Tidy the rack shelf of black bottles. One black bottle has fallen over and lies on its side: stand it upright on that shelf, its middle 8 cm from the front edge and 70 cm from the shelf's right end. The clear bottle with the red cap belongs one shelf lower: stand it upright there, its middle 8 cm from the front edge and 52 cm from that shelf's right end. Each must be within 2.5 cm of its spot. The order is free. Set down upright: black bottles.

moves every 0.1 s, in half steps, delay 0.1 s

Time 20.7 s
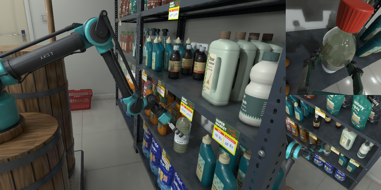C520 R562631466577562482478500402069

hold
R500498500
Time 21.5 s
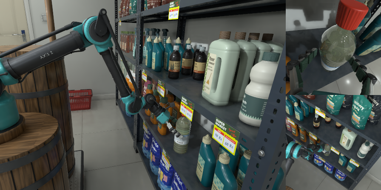C520 R558630467577562483478500402104

R415480514
R411478514
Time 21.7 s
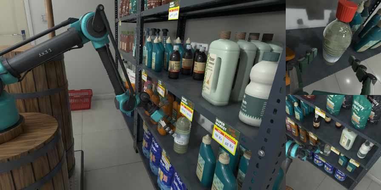C520 R549628468577562483478500402104

R414478515
R429482512
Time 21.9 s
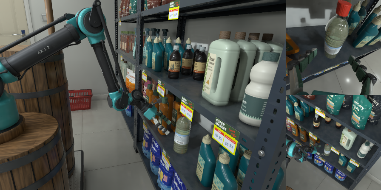C520 R540625470577561483478500402104

R446488510
R470492506
